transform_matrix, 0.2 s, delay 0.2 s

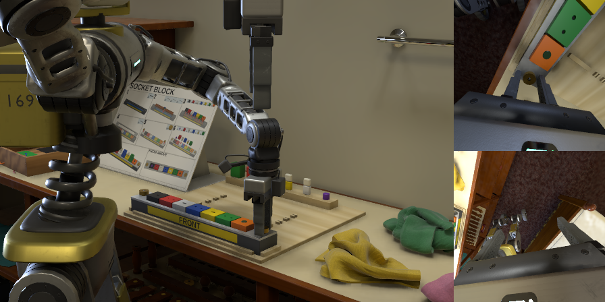R 313 -345 1229, 0 0 -100, 0 -100 0, 110. L 348 196 845, 0 0 -100, 40 91 0, 34. Base. Camera 273 -1180 1361, 0 97 -24, 100 0 0
right matrix: 1.000 -0.002 0.000 0.313 -0.002 -1.000 0.000 -0.345 0.000 0.000 -1.000 1.229; gripper: 0.110
left matrix: -0.915 0.404 0.000 0.348 0.404 0.915 -0.003 0.196 -0.001 -0.003 -1.000 0.845; gripper: 0.034
base: 0.000 0.000 0.000

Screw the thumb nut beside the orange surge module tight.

left matrix: -0.926 -0.376 0.002 0.348 -0.376 0.926 -0.004 0.195 -0.001 -0.004 -1.000 0.845
